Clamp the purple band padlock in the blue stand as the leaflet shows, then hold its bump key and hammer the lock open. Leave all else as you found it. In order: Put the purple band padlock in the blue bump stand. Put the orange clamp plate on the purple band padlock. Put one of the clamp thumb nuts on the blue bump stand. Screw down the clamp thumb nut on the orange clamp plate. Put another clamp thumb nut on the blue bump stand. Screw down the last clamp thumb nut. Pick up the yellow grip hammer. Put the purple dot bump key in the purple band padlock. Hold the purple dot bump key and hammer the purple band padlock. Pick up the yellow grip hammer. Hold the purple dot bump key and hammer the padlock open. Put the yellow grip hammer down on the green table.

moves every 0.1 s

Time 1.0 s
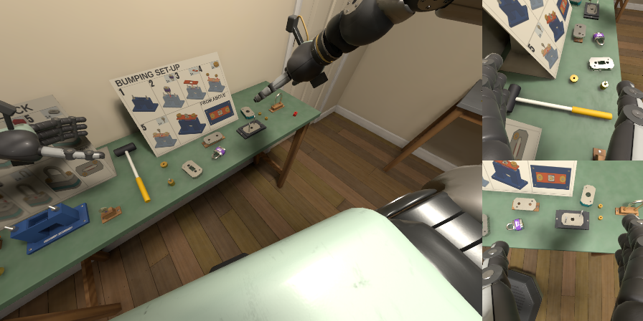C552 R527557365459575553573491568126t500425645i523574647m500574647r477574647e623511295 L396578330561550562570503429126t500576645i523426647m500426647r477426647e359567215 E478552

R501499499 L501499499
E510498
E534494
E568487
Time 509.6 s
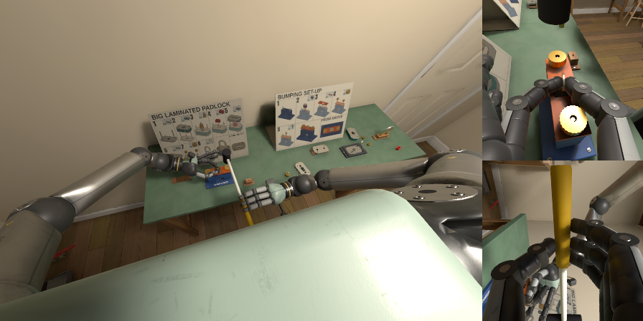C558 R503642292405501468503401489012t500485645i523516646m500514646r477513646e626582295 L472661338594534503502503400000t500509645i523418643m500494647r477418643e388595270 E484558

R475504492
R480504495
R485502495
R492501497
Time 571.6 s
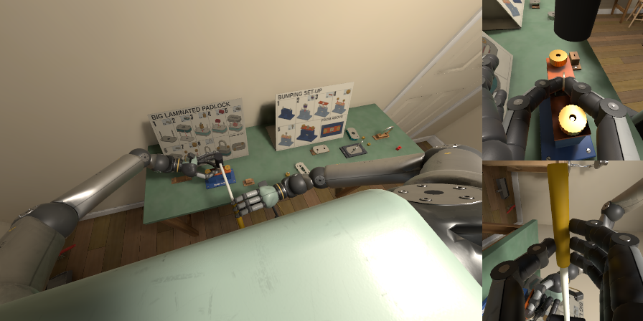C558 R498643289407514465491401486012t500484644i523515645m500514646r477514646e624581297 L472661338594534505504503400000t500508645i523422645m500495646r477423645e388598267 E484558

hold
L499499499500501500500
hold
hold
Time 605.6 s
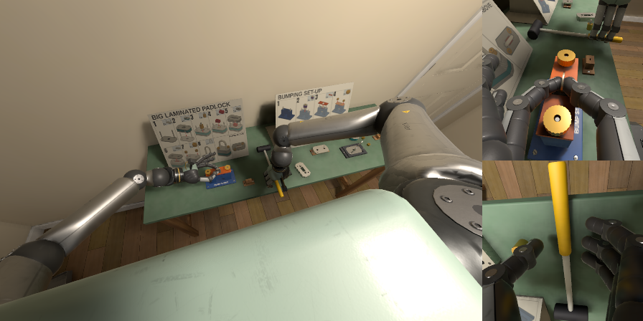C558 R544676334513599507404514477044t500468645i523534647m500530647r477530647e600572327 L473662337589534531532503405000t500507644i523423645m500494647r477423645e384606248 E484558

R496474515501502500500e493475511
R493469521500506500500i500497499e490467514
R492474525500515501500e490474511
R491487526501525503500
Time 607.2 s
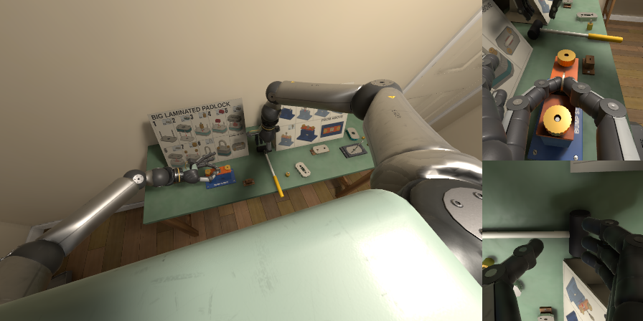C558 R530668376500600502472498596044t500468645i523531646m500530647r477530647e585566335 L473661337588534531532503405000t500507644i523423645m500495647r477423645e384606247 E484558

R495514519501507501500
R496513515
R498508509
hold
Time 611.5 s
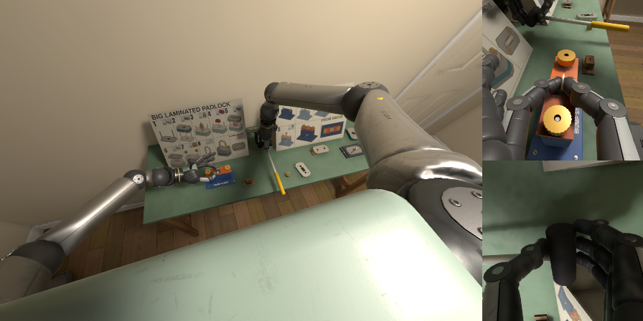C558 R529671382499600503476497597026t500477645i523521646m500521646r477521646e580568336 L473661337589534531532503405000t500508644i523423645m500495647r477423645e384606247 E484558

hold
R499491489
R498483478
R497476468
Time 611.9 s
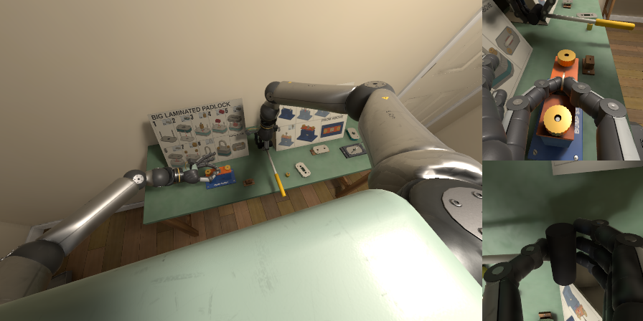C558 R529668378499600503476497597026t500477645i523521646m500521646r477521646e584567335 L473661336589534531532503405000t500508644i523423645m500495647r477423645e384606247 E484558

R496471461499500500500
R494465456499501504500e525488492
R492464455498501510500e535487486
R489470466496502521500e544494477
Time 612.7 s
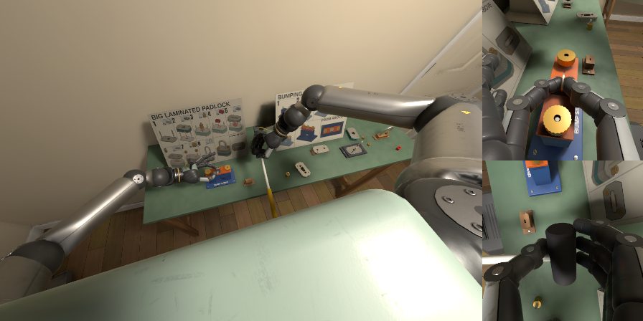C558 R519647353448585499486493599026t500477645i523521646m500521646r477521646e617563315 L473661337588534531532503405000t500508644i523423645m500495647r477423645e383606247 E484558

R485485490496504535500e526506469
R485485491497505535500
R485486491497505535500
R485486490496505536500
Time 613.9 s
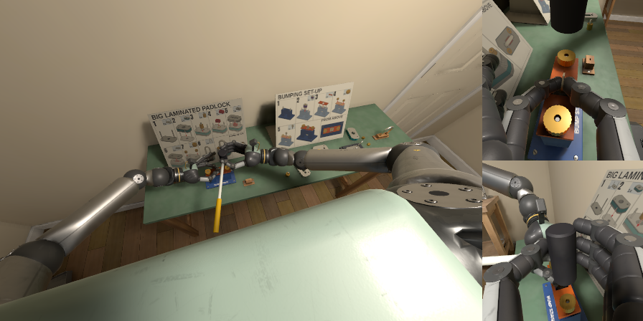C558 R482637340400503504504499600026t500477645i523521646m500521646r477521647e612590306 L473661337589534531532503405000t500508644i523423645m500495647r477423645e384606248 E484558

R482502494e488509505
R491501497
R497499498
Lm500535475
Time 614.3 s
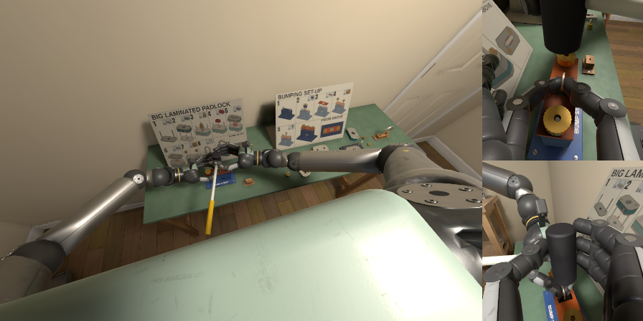C558 R477637339400503504504499600026t500477645i523521646m500521646r477521647e609593308 L473661337589534531532503405000t500508644i523423645m500495647r477423645e384606248 E484558

hold
R500496498
R499477496500501500500 L499499499500506500500
R498452494499501500500 L499499500500512500500
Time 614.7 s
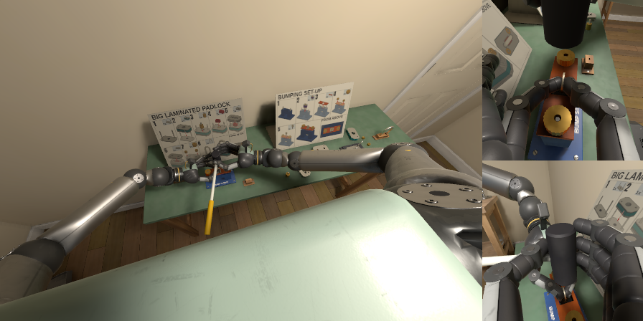C558 R477633338400503505505499600026t500477645i523521646m500521646r477521647e611591307 L473661337590534528529503404000t500508644i523423645m500495647r477423645e384606250 E484558

R498416496e520464504 L499499500500509500500
R498401498e520458506
R499468497e505487503
R500555497e487524499
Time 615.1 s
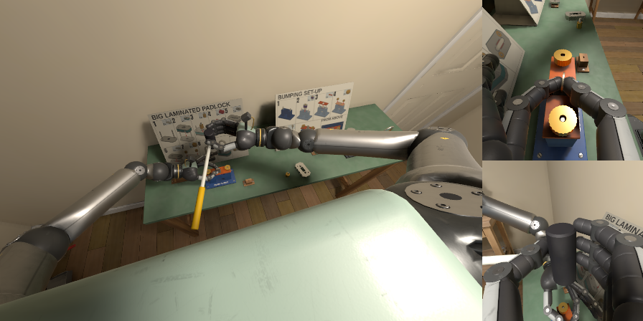C558 R476606338400504505505500600026t500477645i523521646m500521646r477521647e617579309 L473662337591534521522503402000t500508644i523423645m500495647r477423645e385604255 E484558

R501602499e475545497
R502613499e467551494 L500499499500501500500
R502597497e466546493
R501514497e494507499
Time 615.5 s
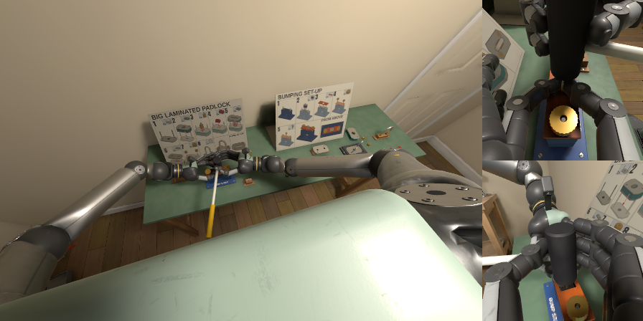C558 R476647337400500504504499600025t500477645i523520646m500520646r477521647e605599306 L473662337592534521521503402000t500507644i523423645m500495647r477423645e385604255 E484558

R502441499e524469505
R499411502e529459506 L499499499500502500500
R499468498e510485502 L500499500500510500500
R501527498e491512499 L500499501500515500500
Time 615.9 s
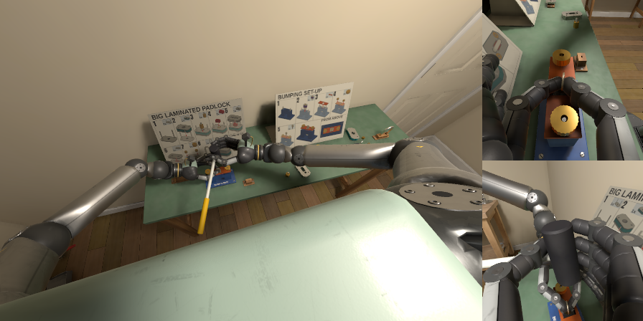C558 R476627338400503505505500600025t500476644i523517645m500520646r477522647e613588308 L473662338593534515515504401000t500507644i523423645m500494647r477423645e386602260 E484558

R501535498 L500499501500511500500
R500512499
hold
hold
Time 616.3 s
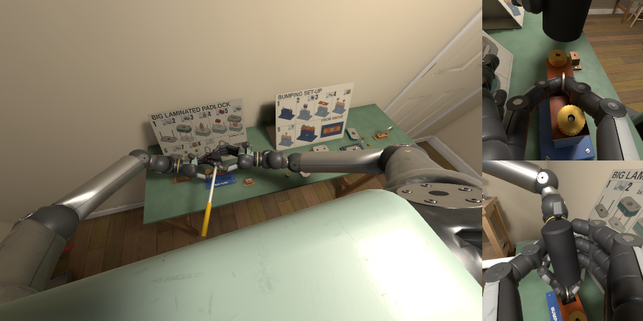C558 R477636337400503505505500600025t500476644i523517645m500520646r477522647e610592307 L473662337594534506505504400000t500508644i523423645m500495646r477423645e389599266 E484558

hold
R500496499499500500500 L500499499500499500500
R499482500493497502500 L500499497500491500500
R497461500488494505500 L500499496500485500500
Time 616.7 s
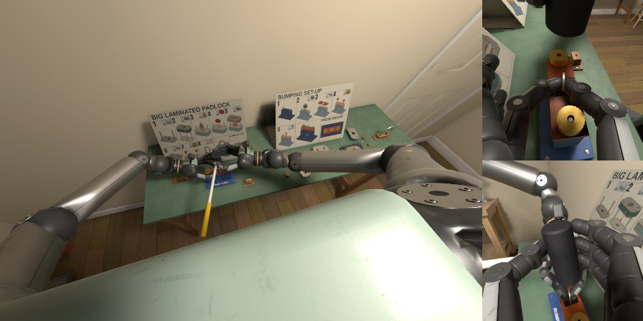C558 R476633337400502503503504600025t500476644i523517645m500520646r477522647e611592307 L473662337593534511511503401000t500508645i523423645m500495646r477423645e387601262 E484558

R496423500491495504500e512473508 L499499496500488500500
R497407499e518463507
R500473498e505488503
R501556499e486524499
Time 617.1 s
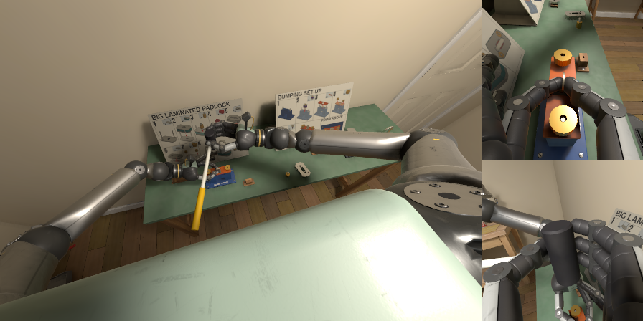C558 R476608338400499499499512599025t500477644i523517645m500520646r477522647e615582310 L473662338591535521521503402000t500508645i523423645m500495646r477423645e385604255 E484558

R501602500e472545496
R502610499e464550494
R502597497e463546492
R500525496e490513497
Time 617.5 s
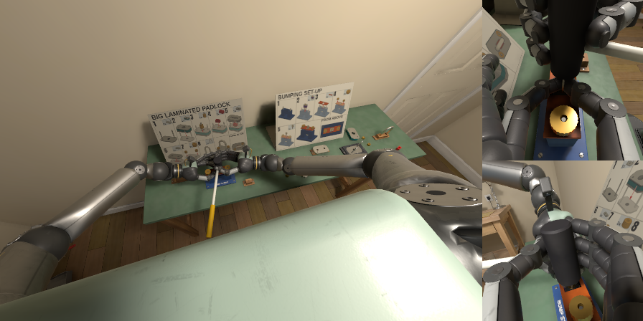C558 R475648338400495497497511599024t500476645i523515645m500518646r477522647e601601307 L472661337591535521521503402000t500508644i523423645m500495646r477423645e385604255 E484558

R502455499e523474504
R501411504e533457508
R500448500t500511496i500497500m500494499r500492498 L500499500500507500500
R501519496t500487508i500507504m500507504r500507504 L500499501500515500500
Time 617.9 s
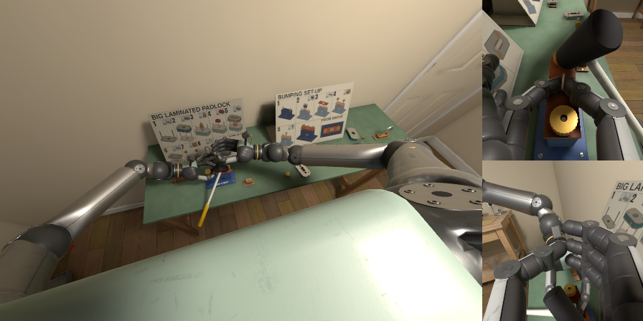C558 R476628338400499499499512599000t500497637i523509643m500510643r477508643e611590309 L473661338592534517517503402000t500508644i523423645m500495647r477423645e386603258 E484558

R501534498t500489508i500504504m500503503r500505504 L500499501500512500500
Rt500493506i500501503m500500502r500501503 L500499500500505500500
R500500498t500500503i500497501m500496501
Rt500503501i500495500m500496500r500495500
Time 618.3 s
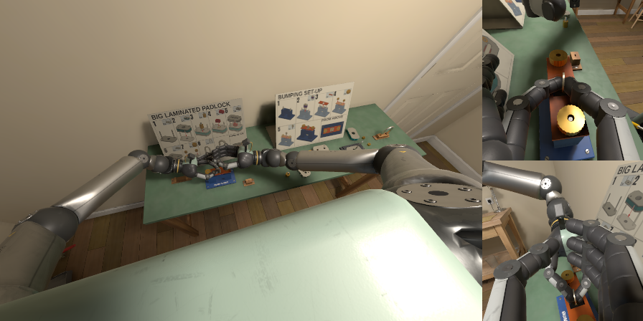C558 R476636338400498499499512599006t500488645i523512647m500512647r477511647e608594307 L473661337594534507506503400000t500508645i523423645m500495646r477423645e388600265 E484558

R500499499t500504500i500495500m500495500r500495500 L500499498
R500499500t500505500i500495500m500495500r500495500
Rt500505500i500495500m500495500r500496500
Rt500509496i500495498m500495498r500495498
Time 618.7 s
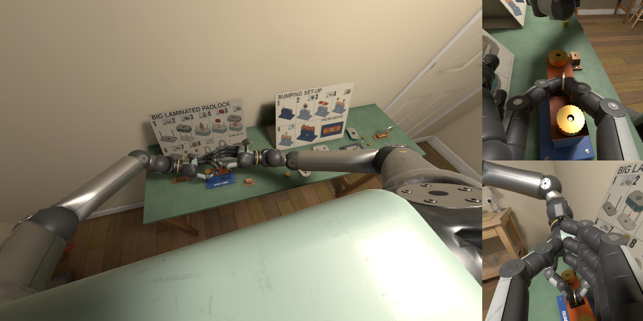C558 R476636338400498499499512599000t500492645i523506647m500507647r477506647e608594308 L473661337594534507507503400000t500508645i523423645m500495646r477423645e388600265 E484558

Rt500517491i500491496m500490496r500490496
Rt500512494i500494497m500492496r500494497
Rt500504498i500500501m500495498r500500501
Rt500499500i500504502m500496499r500504502
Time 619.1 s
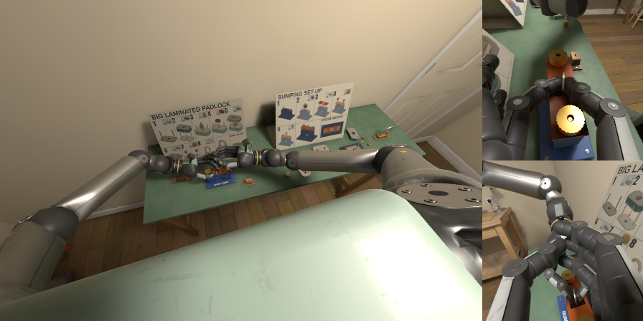C558 R476636338400498499499512599000t500496643i523500644m500509647r477499644e608594308 L473661337594534507507503400000t500508645i523423645m500495646r477423645e388600265 E484558

hold
hold
R508493500t500499500i500503501m500499499r500503501 L500499497500493500500
R517489501t500487502i500515502m500511501r500515502 L499499496500486500500
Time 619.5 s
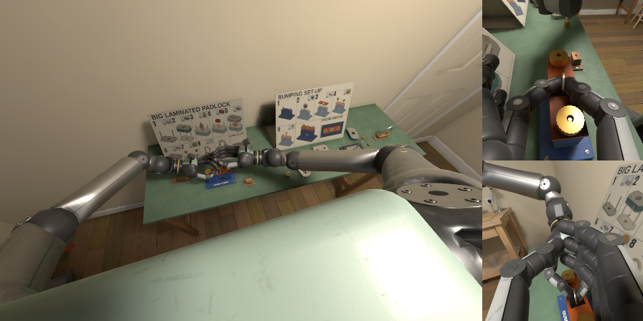C558 R477635338400498499499512599000t500493644i523504646m500508648r477503646e609593307 L473661337593534511511503401000t500508645i523423645m500495646r477423645e387601261 E484558

R525492494501499495500t500472502i500528502m500521501r500531502 L499499495500484500500
R528499484502497489500t500468500i500531500m500534499r500534500 L499499496500485499500
R531509474503496482500t500475499m500526498 L499499497500490499500
R532517464504495477500t500483498i500516498m500516498r500515498
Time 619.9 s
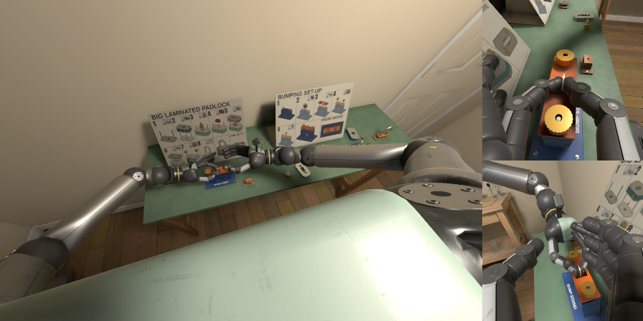C558 R489636332401514496497510599054t500465646i523534647m500537648r477535647e619582304 L473661337589534529530503405000t500508645i523423645m500495646r477423645e384607248 E484558

R531518461504495475500t500490499i500509499
R529516461504495476500r500504500
R526511464504496479500
R522507467504497482500
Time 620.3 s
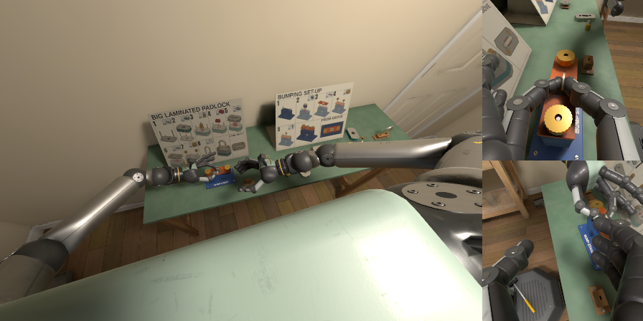C558 R503643316412547492494505600069t500456645i523542646m500543647r477543647e628570298 L473661337589534530531503405000t500508645i523423645m500495646r477423645e384607248 E484558

R518502470504499484500
R514499474504500487500
R510497479503500490500
R507498484502500493500
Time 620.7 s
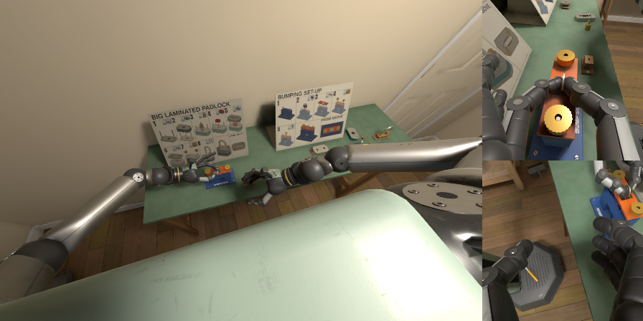C558 R510644306423564495494501600069t500456645i523542646m500543647r477543647e632565294 L473661337589534530531503405000t500508645i523423645m500495646r477423645e384607248 E484558

R504498491502500496500
hold
hold
hold
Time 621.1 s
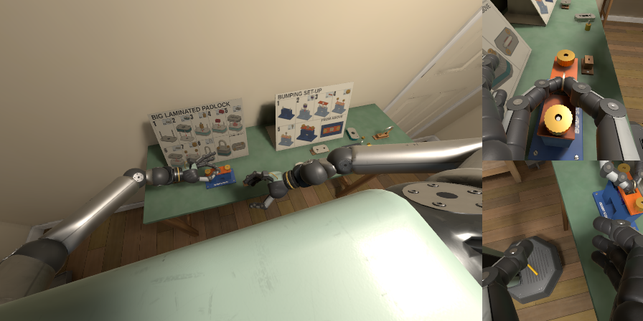C558 R511644304426567496494500600069t500456645i523542646m500543647r477543647e633564294 L473661337589534530531503405000t500508645i523423645m500495646r477423645e384607248 E484558

hold
hold
Lt500483492m500530480
Lt500493497m500514493
Lt500501500m500501500
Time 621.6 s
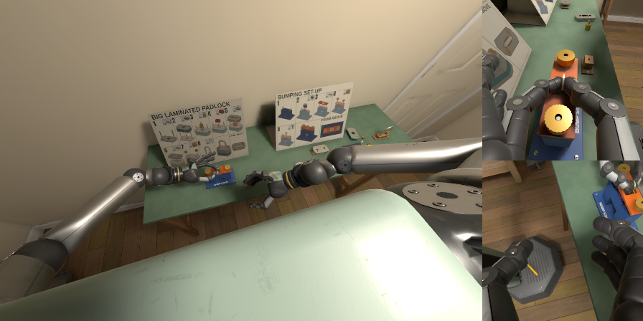C558 R511644304426567496494500600069t500456645i523542646m500543647r477543647e633564294 L472661337589534530531503405000t500508645i523423645m500494647r477423645e384607248 E484558

Lm500499500
Lt500501500
Lm500500499
Lt500502500i500498499m500499499r500498499
Lt500507500i500493497m500494499r500493497
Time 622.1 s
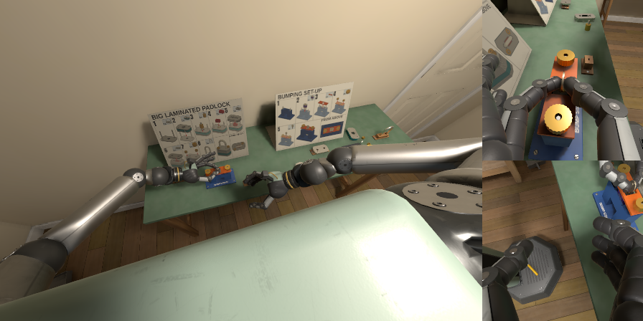C558 R511644304426567496494500600069t500456645i523542646m500543647r477543647e633564294 L472661337589534530531503405001t500510645i523422645m500492647r477422645e384607248 E484558

Lt500512499i500484491m500489499r500487493
Lt500517499i500484490m500488500r500486492
Lt500520499i500485490m500489500r500487491
Lt500519499i500489492m500491500r500489493
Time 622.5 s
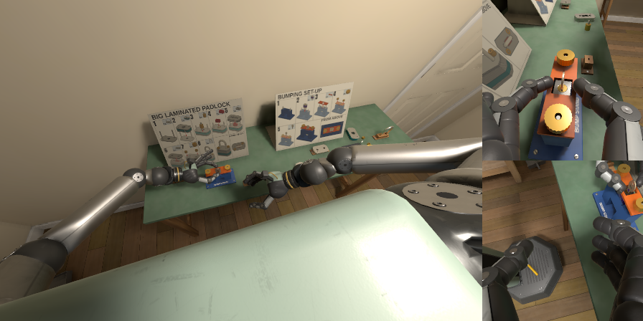C558 R511644304426567496494500600069t500456645i523542646m500543647r477543647e633564294 L472661337589534530531503405027t500525644i523405635m500480646r477408637e384607248 E484558

Lt500507500m500494500r500492494
Lt500498501i500496497r500494495
hold
Li500499499r500498498
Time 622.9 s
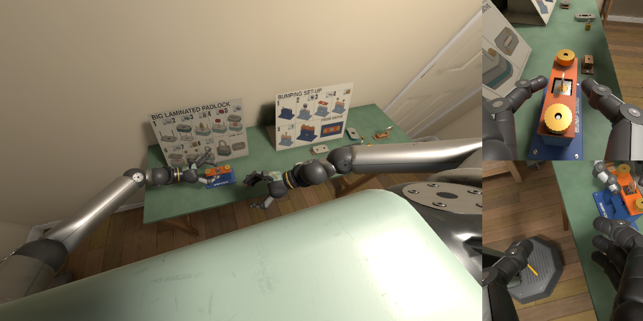C558 R511644304426567496494500600069t500456645i523542646m500543647r477543647e633564294 L472661337589534530531503405038t500530645i523398629m500474646r477402633e384607248 E484558

Lt500497500
hold
Lt500499500i500497498r500495495
hold
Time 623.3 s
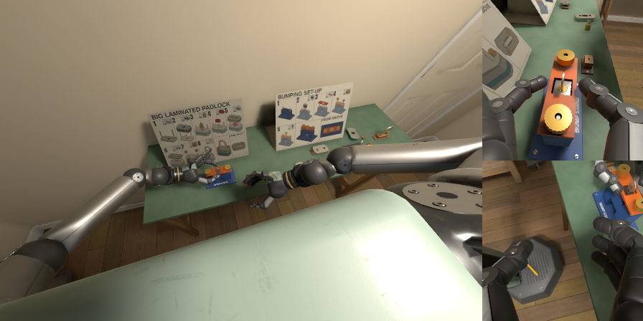C558 R511644304426567496494500600069t500456645i523542646m500543647r477543647e633564294 L472661337589534530531503405036t500528645i523399631m500474646r477403634e384607248 E484558

L499499499i500498498
L493497497
L485493494
L480487489
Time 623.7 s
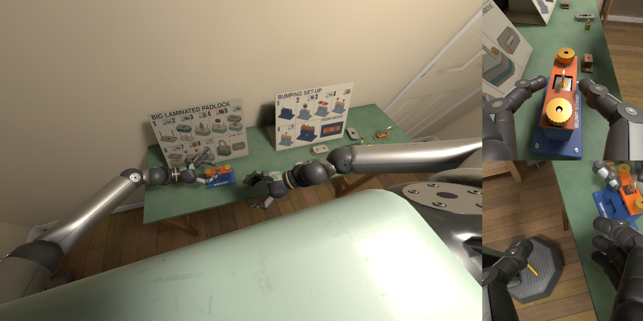C558 R511644304426567496494500600069t500456645i523542646m500543647r477543647e633564294 L469660336589534530531503405036t500528645i523397629m500474646r477402633e382606247 E484558

L479481485
L482475480
L487470478
L492471478500500500500
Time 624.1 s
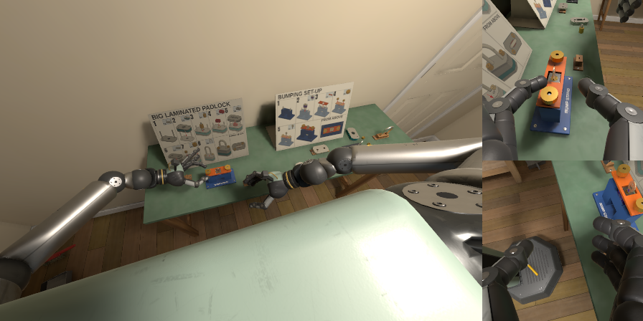C558 R511644304426567496494500600069t500456645i523542646m500543647r477543647e633564294 L462650329589534530531503405036t500528645i523397629m500474646r477402633e375600238 E484558

L494473481
L496476483e487484486
L497479486
L497484489
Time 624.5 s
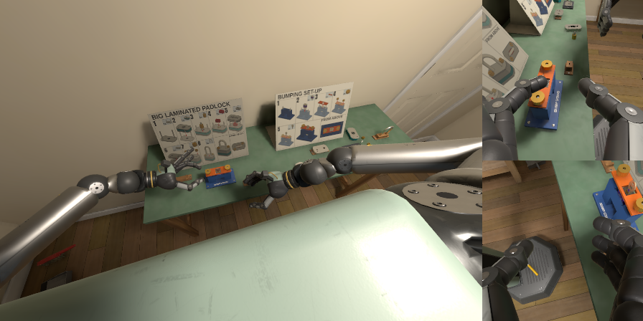C558 R511644304426567496494500600069t500456645i523542646m500543647r477543647e633564294 L460640322589534530531503405036t500528645i523397629m500474646r477402633e369593231 E484558

L497488490
L498492494
hold
hold
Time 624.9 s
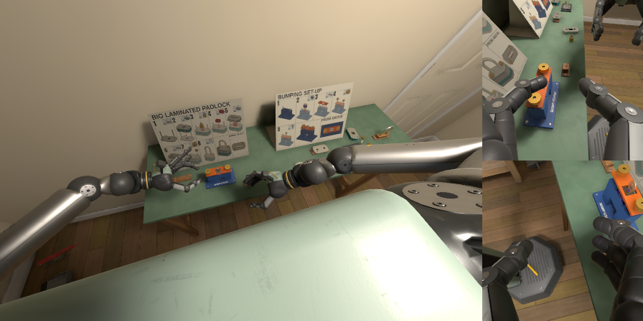C558 R511644304426567496494500600069t500456645i523542646m500543647r477543647e633564294 L459636319589534530531503405036t500528645i523397629m500474646r477402633e368591228 E484558

hold
hold
hold
hold
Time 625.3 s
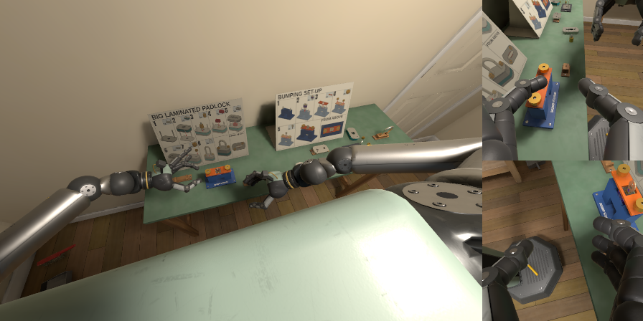C558 R511644304426567496494500600069t500456645i523542646m500543647r477543647e633564294 L459636319589534530531503405036t500528645i523397629m500474646r477402633e368591228 E484558

hold
L501500499
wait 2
L500499499
hold
